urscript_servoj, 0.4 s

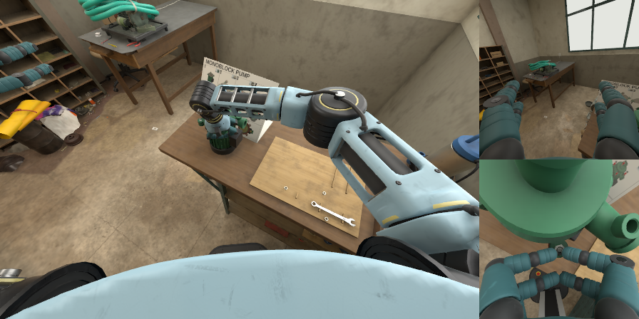R joints 86 -1 -99 64 -108 83 -24, 551 24 192, 26 -17 -95, 1 -98 18, 5, tips 19 -10 107, 19 11 109, -19 7 107, -19 -7 106. L joints -7 47 47 137 -128 60 -83, 477 426 527, 100 4 -7, 3 -99 -14, 112, tips 19 66 131, 19 -66 131, -19 -66 131, -19 66 131. Torso joints 769. Base. Camera 123 -3 675, 53 -4 -84, -8 -100 0
servoj([1.4965, -0.0191, -1.7192, 1.1224, -1.8883, 1.4573, -0.4118]) # right
rq_move(244) # right
set_thumb([0.019, -0.010, 0.107]) # right
set_index([0.019, 0.011, 0.109]) # right
set_middle([-0.019, 0.007, 0.107]) # right
set_ring([-0.019, -0.007, 0.106]) # right
servoj([-0.1304, 0.8265, 0.8230, 2.3944, -2.2304, 1.0411, -1.4479]) # left
rq_move(0) # left
set_thumb([0.019, 0.066, 0.131]) # left
set_index([0.019, -0.066, 0.131]) # left
set_middle([-0.019, -0.066, 0.131]) # left
set_ring([-0.019, 0.066, 0.131]) # left
set_torso([0.769])
set_base([0.000, 0.000, 0.0000])

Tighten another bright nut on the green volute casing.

servoj([1.5329, 0.0154, -1.7594, 1.1514, -1.8396, 1.4271, -1.0777]) # right
rq_move(250) # right
set_thumb([0.019, -0.012, 0.109]) # right
set_index([0.019, 0.006, 0.109]) # right
set_middle([-0.019, 0.004, 0.109]) # right
set_ring([-0.019, -0.005, 0.109]) # right
servoj([-0.1307, 0.8261, 0.8237, 2.3930, -2.2294, 1.0406, -1.4493]) # left
set_base([0.000, 0.000, 0.0002])
